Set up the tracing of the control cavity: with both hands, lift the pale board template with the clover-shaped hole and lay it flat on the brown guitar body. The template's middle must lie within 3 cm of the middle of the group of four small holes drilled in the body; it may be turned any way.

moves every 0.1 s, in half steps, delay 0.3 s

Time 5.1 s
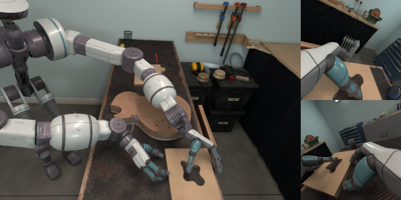C539 R520681364582557503513487402075t523511653i530605655m507605654e367627355 L562677358502557418402484486116t521510653i530374654m506373654e476630496

R526512502t498496500i500503500m499504501 L481506501m499505500e504484509
R524512503m499505501 L483504500m498510501e505482507
R522508504t500497501m499506501 L489500498m498517502e502480503
R519498504m500507501 L491492497m497522503e503476498
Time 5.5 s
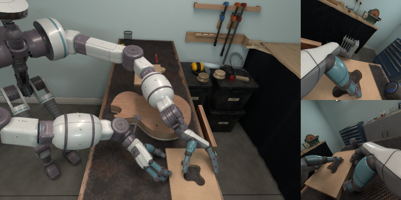C539 R523681364582557505514488402078t520508653i530607655m506605654e369627357 L558677357502557418402485487119t521510653i530374654m507361652e477627498

R517480503t502499501m500507501 L492472496m497526504e501460502
R513458505t504500500m502508501 L489454495m498529504e501448502
R511432505t505501500i500499500m502503501 L487430495m499532503
R509420506t505507501i500496500m503500501 L485422496m499534503
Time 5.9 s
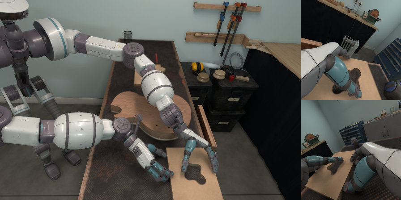C539 R524680364581558505514489402082t517505653i530608655m503606654e369626357 L558676358502557418402485487119t521510653i530374654m506358651e478622499

R511424505t505513501i500493500m503497500 L484428494m499536502
R512440504i500493500 L486444493m499538502
R514464503t506511501i500497500 L486470490m499539501
Rt507508500i500501500m503500501 Lm499540501
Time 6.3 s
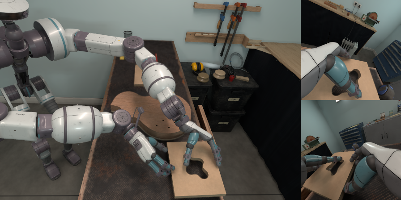C539 R524667364581558503512488401080t515505653i530604655m503607654e369619356 L559661358503557418402485486119t521510653i530374654m506362652e478613500

R513492505t507505500i500503500 Lm499541500
Rt507503501i500504500m503501502 Lm500542500
R513492508t507502501i500504500m503502502 L479496495m500542499
R510488518i500503500 L475492505m500543498
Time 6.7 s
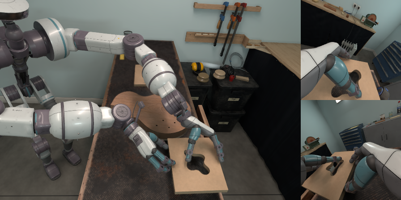C539 R524663364581559503512488401075t515508653i530602655m503606653e368616356 L559658358503558418402486486119t521510653i530374654m506366653e478611500

R505482533t507502501i500502500 L468488517500500507500m499543498
R497476553499496498500i500502500 L462486536m499543498
R491476569499498498500 L453484551500502507500m499543497
R485478588501498497500t507501501e513482513 L445486569m499543497
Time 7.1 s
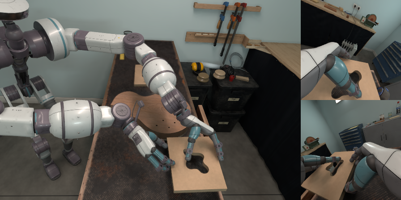C539 R522662366581559503512488401078t514507653i530606655m503604653e368616356 L559657361503558418402485486119t521510653i530374654m507369654e478610504

R479482601502498499500t508502501e518486516 L440490582500504507500
R477484608t508503501i500499500e520488518 L437492589500504510500
R478490609499498498500t508504501e526498524 L437496589m498542497
R478492609499498498500t508505501i500498500e527502525 L437500589501504509500e489476602
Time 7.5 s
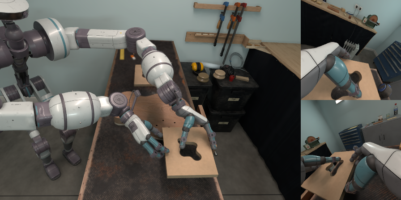C539 R516659382580560502510489401079t514507653i530608655m503604653e369612357 L552654376502558419402485487118t522510653i530374654m507370654e480607522

R478496607502498499500i500499500e529500529 L437504589
R479500601 L436504587501504509500
R480504598501498497500t508503501i500501500 L438510583
R487510584 L445514569500504510500
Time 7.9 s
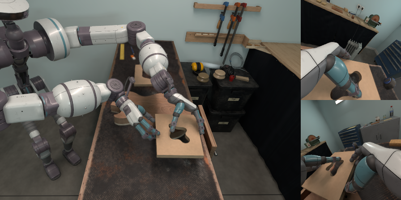C539 R507658403579562500509489401078t514507653i530606655m502604653e373610361 L544654396500558419402484488118t522510653i530374654m505370654e478605544

R496514568t508502501 L452518554
R502518545i500501500 L459520533
R507518529 L465520516
R513516513t508502500 L471518503
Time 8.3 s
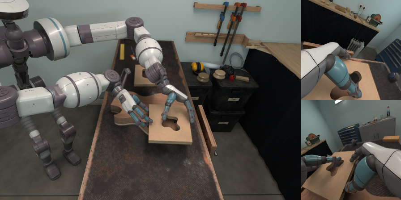C539 R500660420578563499508489401078t514507653i530607655m502605653e378611366 L537657412498558419402482490118t522510653i530374654m505370654e474606561

R517516508 L475518495m500542497
R519514504t508503501i500499500 L478516493
R519512504 L477516491
R518508502t507502501i500500499 L477514491
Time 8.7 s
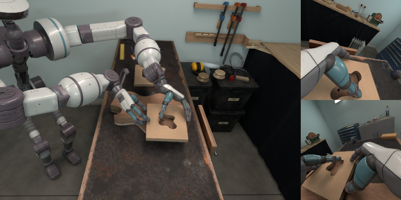C539 R498664423578563499508489401079t514507652i530607655m502605653e380614368 L535661416497558419402482490118t522510653i530374654m505370654e473608564

R518506502i500501500 L476510492
Rt507501501 L476508492
R520506501m504503502
hold
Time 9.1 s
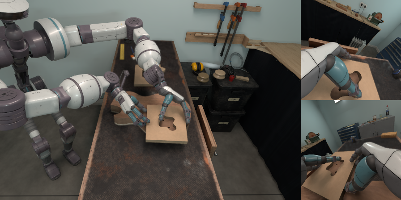C539 R498666423578562499508489401078t514508653i530607654m502605653e380615368 L535663416498558419402482490118t522510653i530374654m506370654e473608564

R521504503501496497500
R521504503t506502500 L480506492
Rt506503500i500499500
Rm502504502 L484506491t500501500m499541498
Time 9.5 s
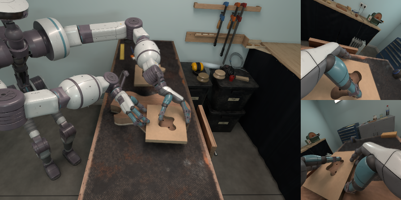C539 R498667423578563500508490401079t515507653i530608655m503604652e380615368 L535663416498558419402483490118t522510653i530374654m507370654e473608564

R518500502t506501501i500502500m502506502 L503502491t500504499i500497499m498538499
R514498500t506495501i500507500m502509502 L525500490e506498481
R504494499t506491501i500510500m501513503 L535496491m499533499e506496481
R493486500t505490500i500508500m502512502 L534488494m500525499e506492481
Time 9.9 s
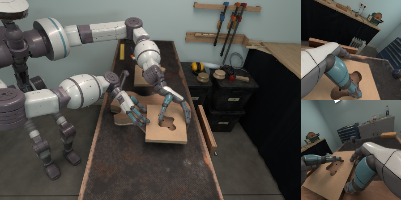C539 R498667423578563499508489401079t515507653i530608655m502605652e380615368 L536663415497558419402482490118t521512652i530373654m506374654e473608563

R478466500t505493500m503513502 L528468495m500515499e504488488
R466446499t504495500m504509500 L526446499m500503500
R464426500t501499500m502503500 L524426500m500488501
R471416500t499501500m501498500 L523414499m501474501
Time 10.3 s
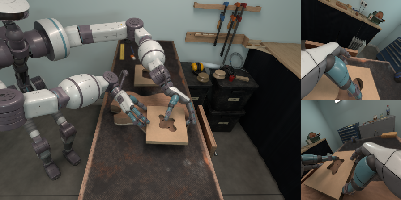C539 R497664423579562500509489401100t521498653i530618655m504618655e379614366 L544661414495558419403480491107t521514652i530371653m505402654e474607560

R480424499t499502500 L518422498m501474500
R487442499 L514442500m501481499
R494468502 L507470500m500491499
Lm500496499
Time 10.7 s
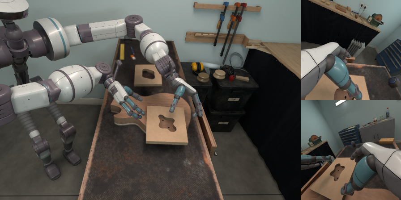C539 R490648423579561501509489401102t522497653i530618655m506619655e374605362 L548645414496558419403479490119t521514652i530371653m506379656e474601559

hold
R502500499 L502500499
hold
hold
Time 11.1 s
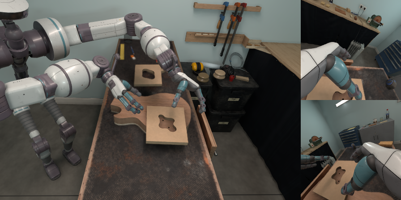C539 R489644423579562501509489401101t522497653i530618655m506619655e374603362 L549641414496558419403479490119t521514652i530371653m506370655e474600559

hold
hold
hold
hold
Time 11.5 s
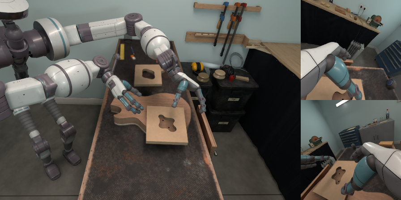C539 R489644423579561501509489401101t522497653i530618655m506619655e374603362 L549641414496558419403479490119t521514652i530371653m506370654e474600559

hold
hold
hold
hold
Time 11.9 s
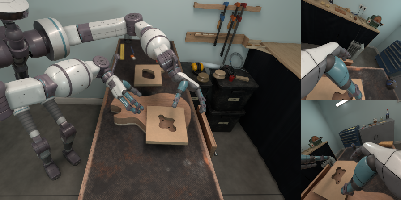C539 R490644423579561501509489401101t522497653i530618655m506619655e374603362 L549641414496558419403479490119t521514652i530371653m506370654e474600559

hold
hold
hold
hold
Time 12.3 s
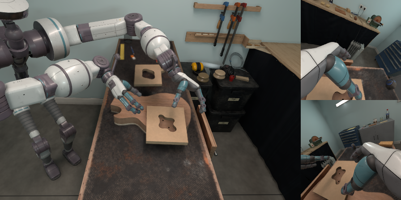C539 R489644423579561501509489401101t522497653i530618655m506619655e374603362 L549641414496558419403479490119t521514652i530371653m506370654e474600559

done
